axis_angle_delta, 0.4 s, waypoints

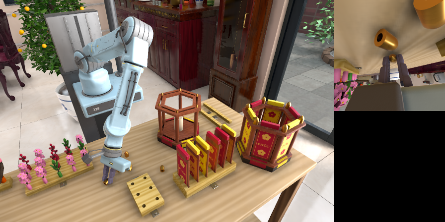R 585 -121 18, 27 -46 -85, 86 51 0, 15. Camera 1103 -141 615, -72 39 -57, 50 87 -4

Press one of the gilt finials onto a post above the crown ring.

position: 0.0 0.1 1.4; rotation: 0.85 0.52 0.03 0.5; gripper: 0.0
